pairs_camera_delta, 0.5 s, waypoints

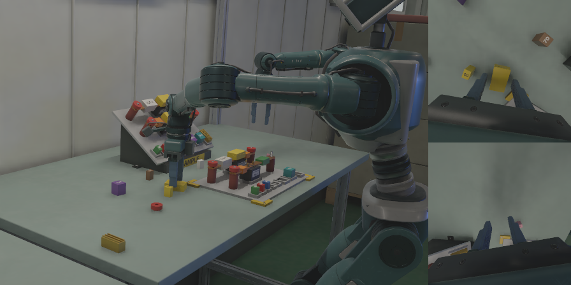R 163 -79 1850, -6 97 24, 96 12 -24, 36. L -106 102 1449, -6 97 24, 19 -22 96, 52. Base. Camera 480, 7 -97 -24

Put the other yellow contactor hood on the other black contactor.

R: position x=+0 y=+0 z=+0 | L: position x=+0 y=+10 z=+2 rotation rx=+0.1 ry=+0.0 rz=+0.0 grip=-40 | base forward=+0 left=+0 turn_left=+0.0
